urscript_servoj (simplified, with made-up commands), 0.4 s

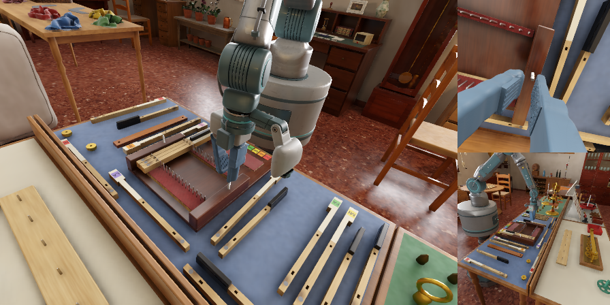R joints 0 41 113 1 26 19, 532 0 824, 0 0 -100, 33 94 1, 15. Torso joints 183. Base. Camera 920 119 1196, -76 -25 -60, -39 92 10
servoj([0.0023, 0.7094, 1.9683, 0.0109, 0.4560, 0.3256])
rq_move(213)
set_torso([0.183])
set_base([0.000, 0.000, 0.0000])

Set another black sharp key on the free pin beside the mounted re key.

servoj([-0.1449, 0.8383, 1.8276, 0.0097, 0.4683, 0.4733])
set_base([0.000, 0.000, 0.0001])
